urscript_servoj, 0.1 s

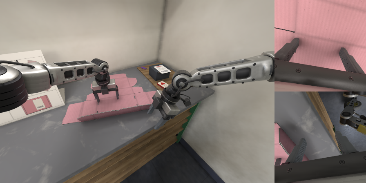R joints 109 53 -124 119 -75 49 -40, 375 -142 841, 0 38 -92, -100 -8 -3, 70. L joints 92 7 -111 52 -79 71 -134, 582 64 815, 9 0 -100, 3 -100 0, 99. Torso joints 332. Base. Head -11 39. Camera 121 -17 1217, 76 -15 -63, -20 -98 0
servoj([1.9024, 0.9231, -2.1649, 2.0743, -1.3033, 0.8578, -0.7025]) # right
rq_move(92) # right
servoj([1.6093, 0.1232, -1.9374, 0.9142, -1.3790, 1.2477, -2.3412]) # left
rq_move(25) # left
set_torso([0.332])
set_base([0.000, 0.000, 0.0000])
set_head([-0.2000, 0.6796])

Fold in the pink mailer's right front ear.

servoj([1.9054, 0.9299, -2.1774, 2.0668, -1.2847, 0.8481, -0.6722]) # right
servoj([1.5756, 0.1158, -1.9472, 0.8948, -1.3844, 1.2265, -2.3592]) # left
rq_move(23) # left
set_base([0.000, 0.000, 0.0003])
set_head([-0.1981, 0.6799])
